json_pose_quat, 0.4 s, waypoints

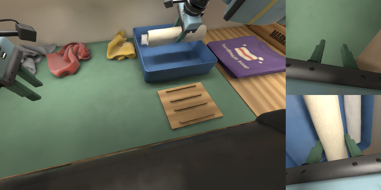R 648 -262 143, 45 0 -89, 89 -1 45, 53. L 443 246 149, -1 1 -100, -99 -16 0, 40. Base. Head -12 58. Camera 212 -14 394, 52 -11 -85, -21 -98 0
{"right": {"position": [0.648, -0.262, 0.143], "rotation": [0.165, 0.692, 0.683, 0.164], "gripper": 0.053}, "left": {"position": [0.443, 0.246, 0.149], "rotation": [0.001, -0.763, 0.646, 0.005], "gripper": 0.040}, "base": [0.000, 0.000, 0.000], "head": [-0.210, 1.011]}

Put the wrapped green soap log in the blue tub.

{"right": {"position": [0.675, -0.262, 0.142], "rotation": [0.166, 0.692, 0.683, 0.165], "gripper": 0.049}, "head": [-0.209, 1.010]}
